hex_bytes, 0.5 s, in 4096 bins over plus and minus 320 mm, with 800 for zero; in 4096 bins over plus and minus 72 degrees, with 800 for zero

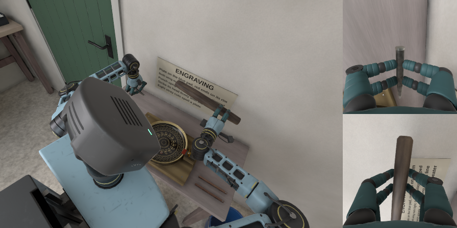R 303 565 472, 55 0 84, 2 100 -1, 18, tips 18 -14 130, 19 20 130, -19 17 130, -19 -18 130. L -107 772 749, 10 99 8, 64 -13 76, 6, tips 19 11 107, 19 -11 107, -19 -11 107, -19 11 107. Base. Camera 855, 10 79 61, 99 -13 0

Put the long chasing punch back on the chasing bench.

800800800800800800F8F80080080080080080080080080080080080084E8A29AC85E810772FFF800800800800800800800800800800800800800800800
